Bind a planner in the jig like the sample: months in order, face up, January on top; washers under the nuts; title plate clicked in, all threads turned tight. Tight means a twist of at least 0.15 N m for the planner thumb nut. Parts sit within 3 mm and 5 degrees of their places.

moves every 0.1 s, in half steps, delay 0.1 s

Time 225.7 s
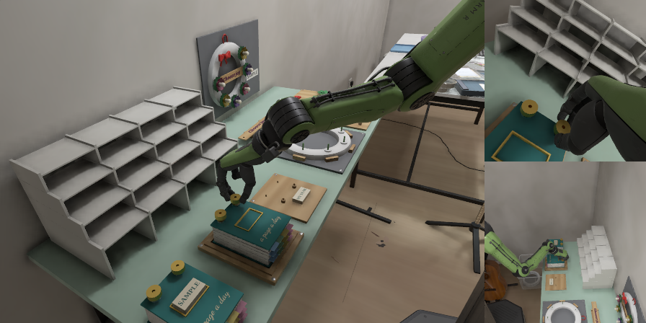C532 R491607385493599492412497546017t515531624i524564625m505563625r490544555e585555409

Rt501509497i499495498m501496498
Rt500503499i500498499m500499499
Rt500499500i500501500m500501500
Rt500498500i500502500m499502500
Rt500497500i500503500m500503500
Rt500496500i500504500m500504500
Rt500492500i500508500m500508500r500498504
Ri500506500r500497506
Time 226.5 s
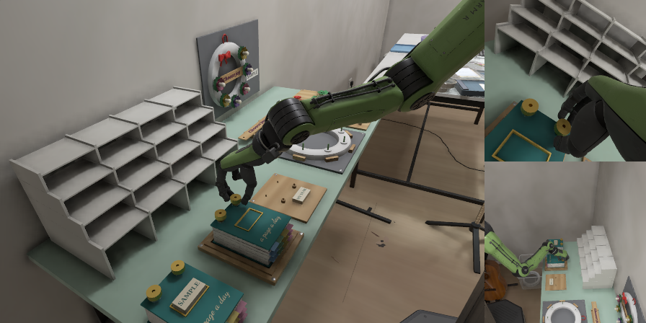C532 R491608385493599492412498547028t514526624i524569625m505569625r490543556e585555409

Rt500494500m501505500r500498507
Rr500499506
Rr500500505
hold
R502494503r500500502
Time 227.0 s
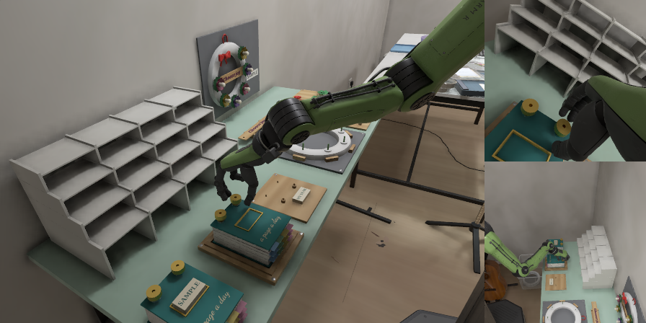C532 R491607385493599492412498547038t514520624i524573625m506573625r490541566e585555409

R510476515503504501500
R523460531506510501500
R543452553510514501500
R560454568513516501500
R558462558511512502500
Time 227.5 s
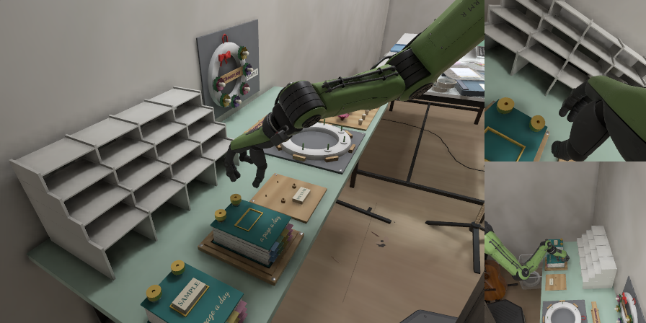C532 R500598396491600500417493555038t514520624i524573625m506573625r490541566e589550422

R545470539509508503500
R525484519
R508496504502502499500
hold
hold
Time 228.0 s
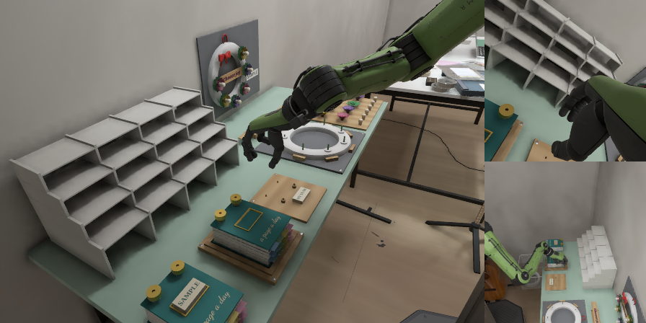C532 R506593402490599505419489558038t514520624i524573625m506573625r490541566e592546429

B500500501
B500500510
B500500527
B500500545
R498500497 B500500556
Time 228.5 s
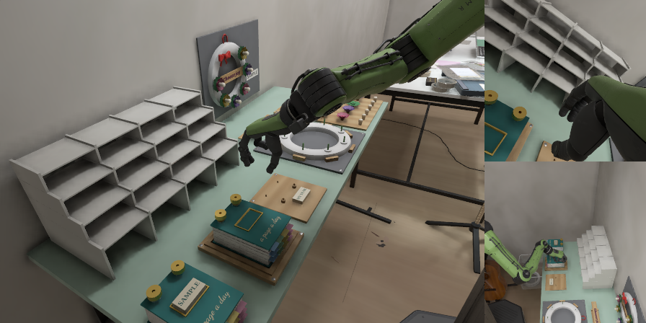C532 R502594388490599504414489550038t514520624i524573625m506573625r490541566e587546424

R498498497 B500500560
B500500556
B500500544
B500500527
R501500502
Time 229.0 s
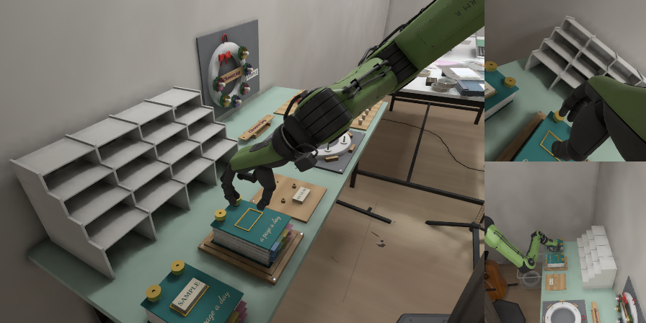C532 R498593362489599503407489535038t514520624i524573625m506573625r490541566e574546410

R502500503500500500500
hold
R500500500
hold
hold
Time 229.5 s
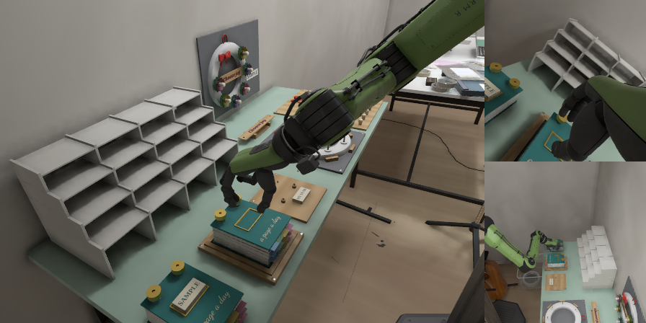C532 R498593363489599503407489535038t514520624i524573625m506573625r490541566e574546411

hold
R521522532502504499500
R543546565502510496500
R557556585504512495500
R565556594504512495500
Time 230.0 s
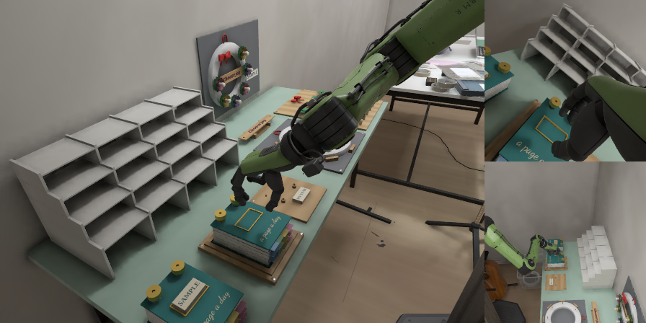C532 R506602375492600505409491540038t514520624i524573625m506573625r490541566e579542420

R570552598504512495500
R573544598506512494500
R577540598504512492500
R577538593504512492500
R562538574503510491500
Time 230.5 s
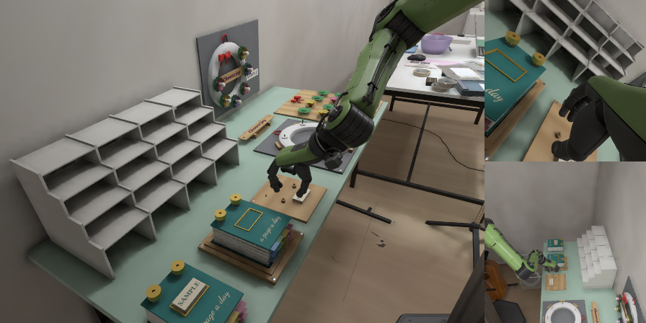C532 R528615404500600510414495551038t514520624i524573625m506573625r490541566e586528436

R541538550502506492500
R520526523
hold
hold
R502500499
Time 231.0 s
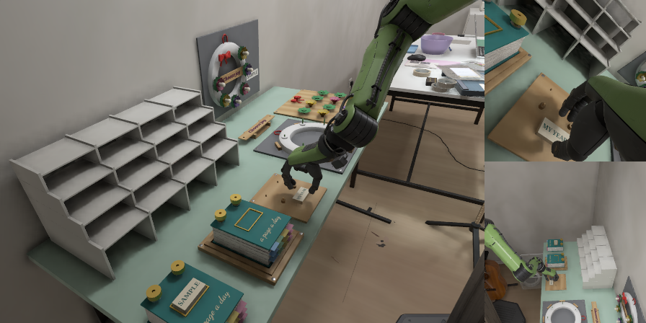C532 R532619409503599510415497552038t514520624i524573625m506573625r490541566e589527437

R502502499500502500500
R502510499499502498500
R502520499499500496500
R502522499
R501518497499500498500
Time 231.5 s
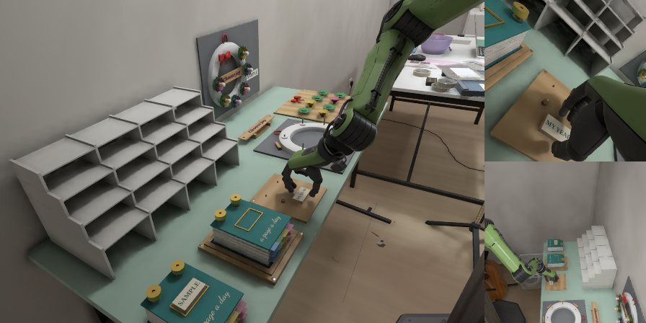C532 R532623408505599509415500553038t514520624i524573625m506573625r490541566e591531436

R500510500499500498500
R500504500
R500500500
hold
Rt501504501i500497501m500497501
Ri500496501m500496501
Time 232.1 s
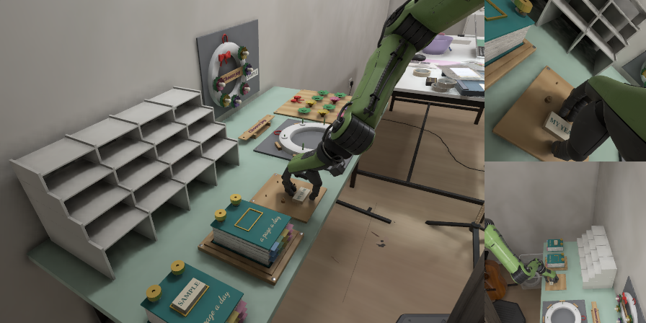C532 R532624408506599509415500553038t514520624i524573625m506573625r490541566e592532435

Rt501505500i500496500m500496500
Rt500506500i500494500m500495500
Rt500506500i500494500m500494500
Ri500495500
Rt500500499m500500499
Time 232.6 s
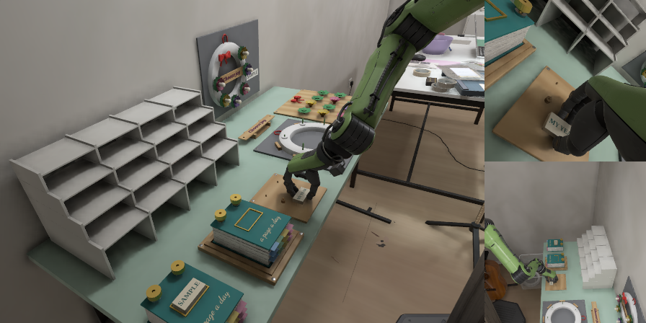C532 R532624408505599509415500553025t515526625i524567626m506567626r490541566e592532435

Rt500508498i499496499m500497499r500500499
Rt501515496i499494498m500494498r500500497
Rt502520494i499492497m499491497
R500498500t502518495r500500497
R498480497501496502500t502518495i499491498r500500497
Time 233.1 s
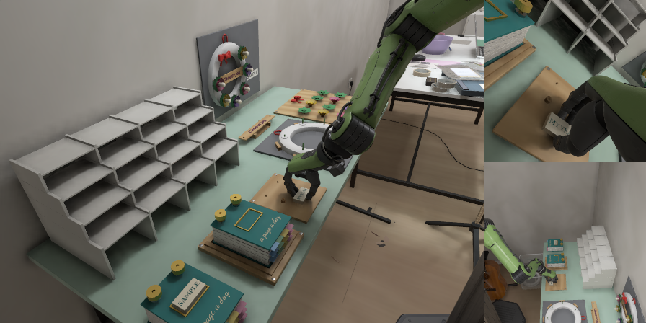C532 R532623408505599509415500553023t515528624i524566625m506566625r490541563e592532435

R490462492503492505500i498490498m500491497
R478462481503494505500r500500497
R466468470504498507500
R455468461506500506500r500501497
R445462453506500506500
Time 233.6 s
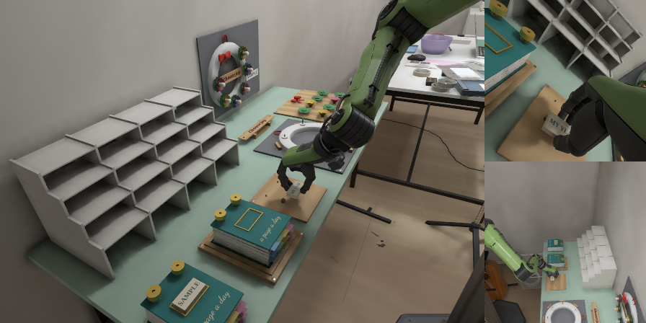C532 R523614401500599514413493550023t515528624i523566626m506566625r490541559e586530434

R429452437506502506500
R416446421505504504500r500501498
R412454407502504499500
R418470403496504493500
R437490417492502491500
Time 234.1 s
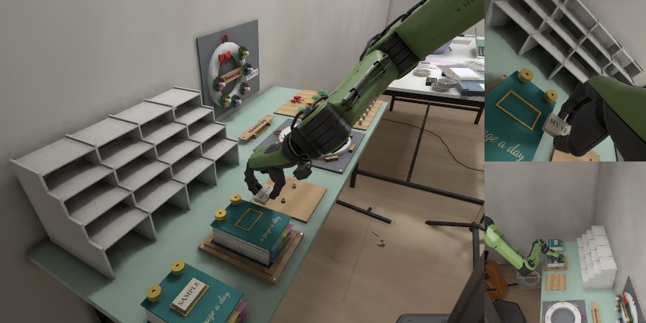C532 R503603380500599515415492552023t515528624i523566626m506566625r490542556e576545413

R460506440493498493500
R483508471495498496500
hold
R500500500
hold
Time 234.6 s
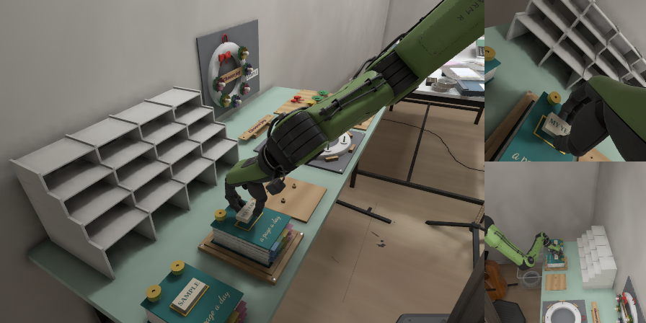C532 R498604372504599511415498552023t515528624i523566626m506566625r490542556e573550404

hold
R500508500498502501500
R499514503
R499516503497502499500
R500514500
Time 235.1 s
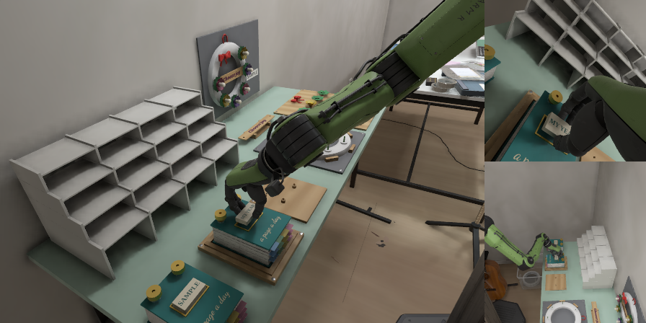C532 R497607372504599510415499553023t515528624i523566626m506566625r490542556e573550403

R500512500
R500508500
R502504499500500500500
hold
R500502500
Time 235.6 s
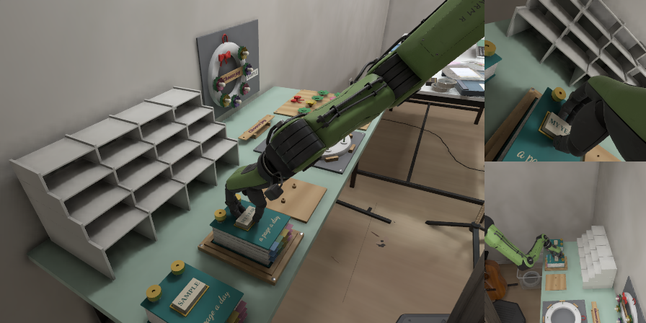C532 R498609372505599509415499553023t515528624i523566626m506566625r490542556e573550403

hold
Rt501513497i500493498m500494498
Rt500505499i500498499m500498499
Rt500499500i500501500m500501500
Rt500498500i499502500m500502500
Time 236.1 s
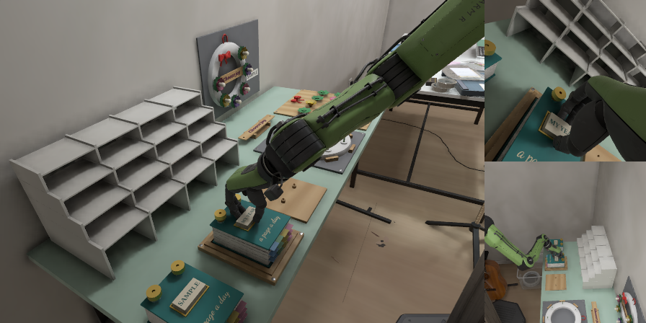C532 R497609372505599509415499553026t515526625i524567626m507567626r490542556e573550403

Rt500497500i499503500m500503500
Rt500497500i500504500m500504500
Rt500497500m500503500
Rt500499500r500499504
R500498500r500498506
Rr500498507
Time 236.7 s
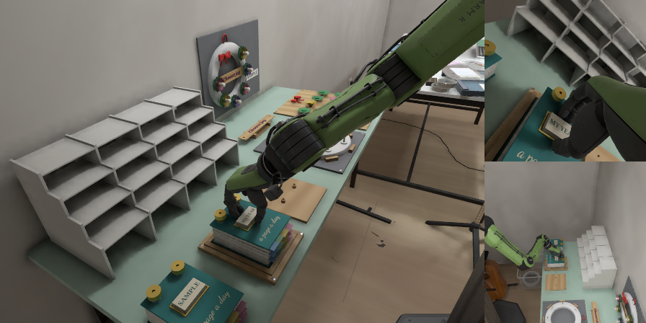C532 R497609372505599509415499553033t515523625i523571626m507571626r490542558e573550403

R500496500500502500500r500499505
R502482499501504502500r500500504
R501470497503504501500
R500478500503504501500
hold
